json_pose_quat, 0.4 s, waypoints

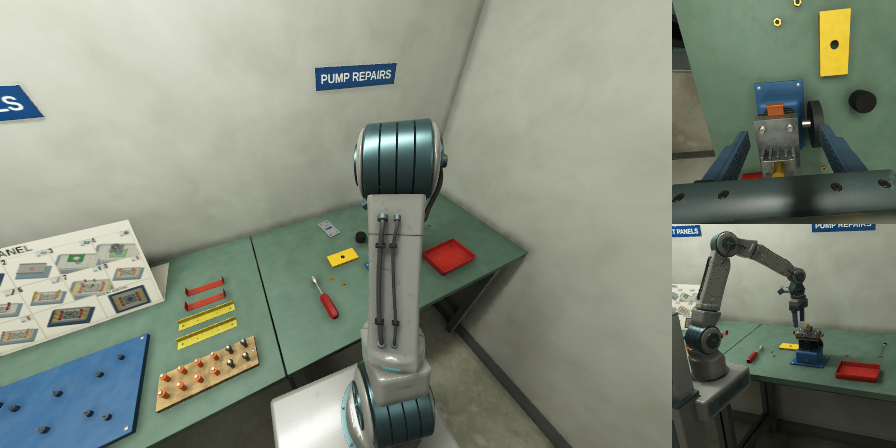R 469 -228 201, -1 0 -100, 100 9 -1, 76. Base. Head -20 41. Camera 2 121 727, 71 -26 -66, -35 -94 0
{"arm": {"position": [0.469, -0.228, 0.201], "rotation": [0.002, -0.675, -0.738, 0.003], "gripper": 0.076}, "base": [0.000, 0.000, 0.000], "head": [-0.354, 0.715]}

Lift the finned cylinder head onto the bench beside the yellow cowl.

{"arm": {"position": [0.463, -0.276, 0.164], "rotation": [0.001, -0.676, -0.737, 0.003]}}
